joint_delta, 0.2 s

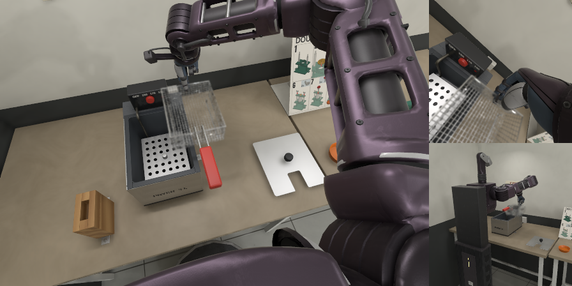R joints 105 25 -116 90 -101 61 -109, 567 -63 270, -21 0 -98, 98 -4 -21, 0, tips 13 34 104, 20 43 105, 5 44 104, -9 35 47, -18 35 43. Torso joints 768. Base. Head -16 58. Camera 118 -21 675, 51 -15 -85, -28 -96 0

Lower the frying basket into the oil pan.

R489416521465515528548500t509545461i493476484m498477484r500500500l500500500
